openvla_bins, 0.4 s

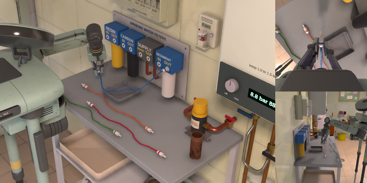R -191 -106 2123, 1 62 79, 98 -17 12, 14. Base. Camera 1190, 0 -84 -54

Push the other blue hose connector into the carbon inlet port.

141 101 132 129 172 164 0 128 128 128
